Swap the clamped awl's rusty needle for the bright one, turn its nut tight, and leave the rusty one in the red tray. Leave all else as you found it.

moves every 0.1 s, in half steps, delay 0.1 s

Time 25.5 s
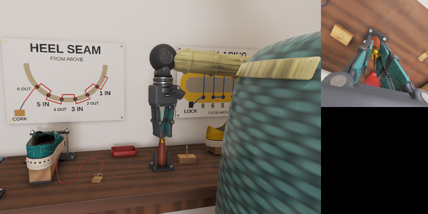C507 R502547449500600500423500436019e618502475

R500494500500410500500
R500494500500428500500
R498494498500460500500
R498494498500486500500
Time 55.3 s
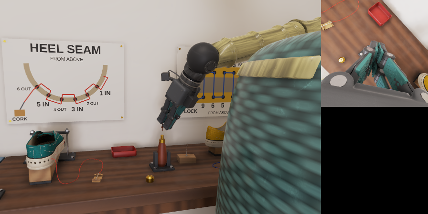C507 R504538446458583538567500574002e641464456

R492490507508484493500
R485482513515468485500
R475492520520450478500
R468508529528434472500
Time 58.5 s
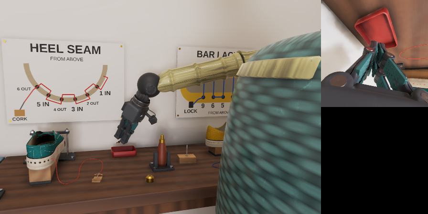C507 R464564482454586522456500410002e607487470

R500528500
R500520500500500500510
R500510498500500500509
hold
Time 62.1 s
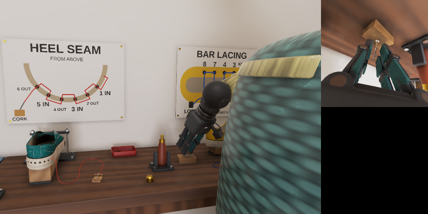C507 R523564466466583545421500439019e655477459

hold
R500500498500500500481
hold
hold
hold
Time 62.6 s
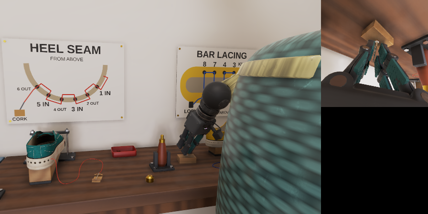C507 R523564466466583545421500439002e655477459

R500496500
R500488500
R498478500
R498474500
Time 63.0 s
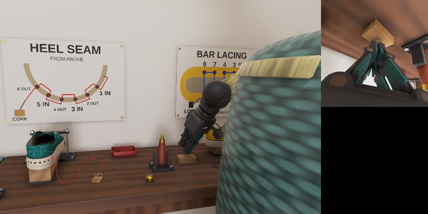C507 R523563466466583545421500439001e655476458

R500478500
R500486500
hold
hold
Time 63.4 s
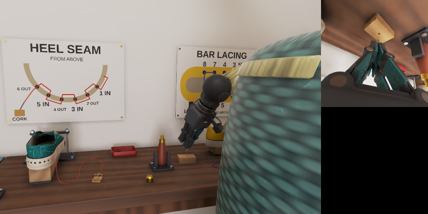C507 R523559466466583545421500439001e656474457

hold
R483480487500496500500
R464458473500492498500
R447438460500488498500e461464493
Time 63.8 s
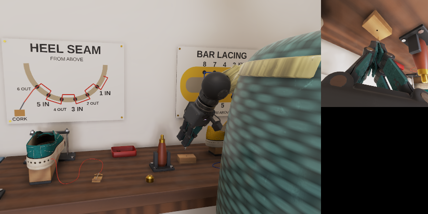C507 R519554463465583544423500437001e653471456

R436428453500486500500e457462491
R436424453498484500500e455458489
R438428455498484500500e457462489
R449452464500488502500
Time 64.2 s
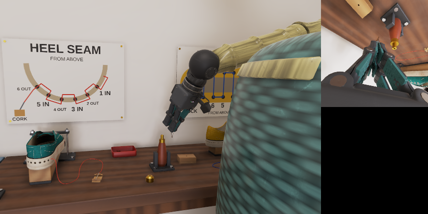C507 R507540454461583539429500429001e645464455

R464478475500492502500
R481498487
R494508496500498500500
R500508500
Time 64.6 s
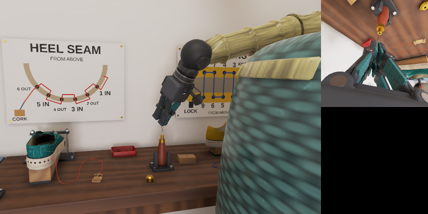C507 R500536450459583538433500426001e639460454

hold
hold
hold
R498504498
R498508498
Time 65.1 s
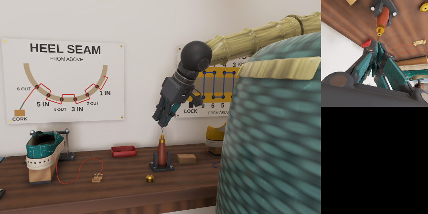C507 R500537450459583537433500426001e638460454

R498510498
R500512500
R500514500
R500514500
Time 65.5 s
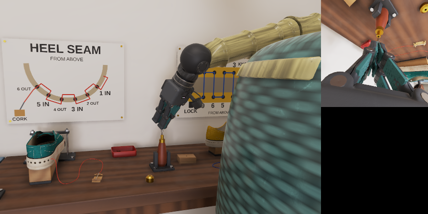C507 R500539450459583537433500426001e637461455

R500512498
R500510498
R498506500
hold
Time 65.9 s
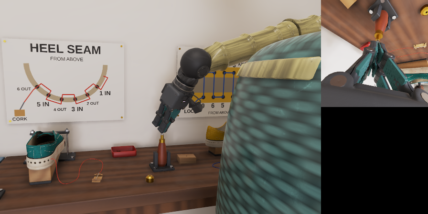C507 R500541449458583538433500426001e637462455

hold
R500504500500500500516
hold
hold
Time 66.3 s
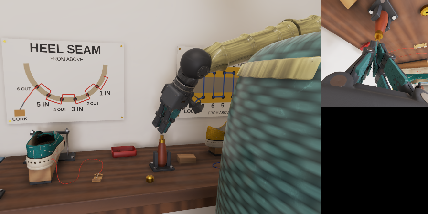C507 R500542449459583537433500426022e637462455

hold
R500490498
R504476496
R508462493
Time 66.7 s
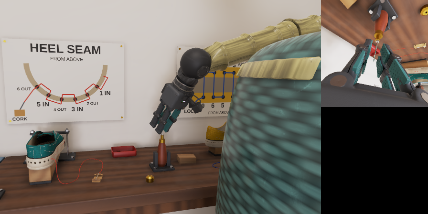C507 R501540449459583538433500426022e638461455

R509450489e521486486
R504452478495498492522
R493466458486494479500
R477482438475492468500
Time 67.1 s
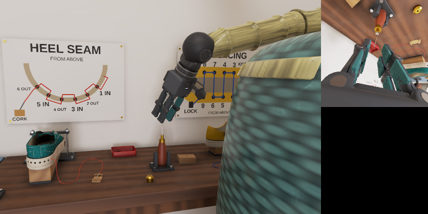C507 R502531445462586535434501425036e640458452

R468498426469490460500
R468530426469488460500
R473572436471490464500
R478602450476492472500
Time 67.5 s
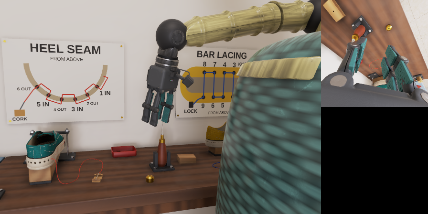C507 R496537429489599511441502419044e616456454

R483612461480494479500
R490602475487496487500
R495584486493498492500
R500556494
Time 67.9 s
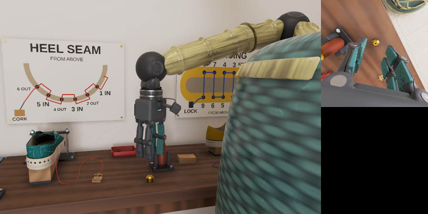C507 R493559423500600500444500417044e602467460

R500524498
hold
R500498500
hold
R500506500
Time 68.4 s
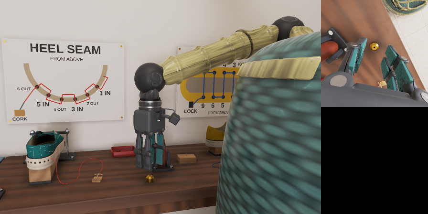C507 R493562422500600500444500417044e601468461

R500518500
R500530500
R500540500
R500540500
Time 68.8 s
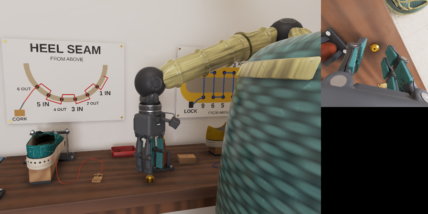C507 R493567423500600500444500417044e600471462

R500532500
R500520498
hold
R500500500
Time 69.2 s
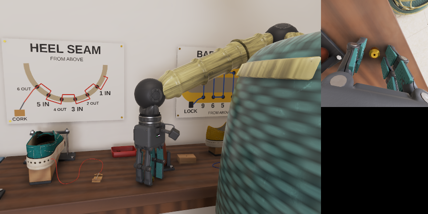C507 R493573422500600500444500417044e598473463

R500500500500500500465
R500500500
hold
hold
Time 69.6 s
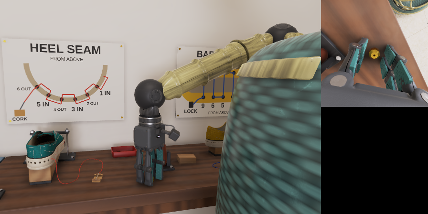C507 R493573422500600500444500417020e598473463

hold
hold
R500498500
R500486500
R500476500
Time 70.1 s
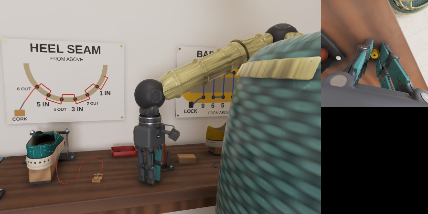C507 R493572422500600500444500417018e599472463

R500472500
R500474500
R500484498
hold
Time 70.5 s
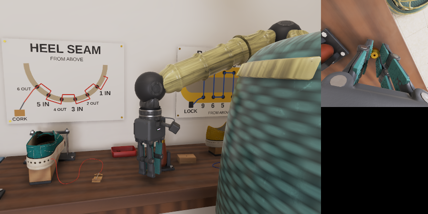C507 R493567423500600500444500417018e600470462

R498500500
hold
hold
hold
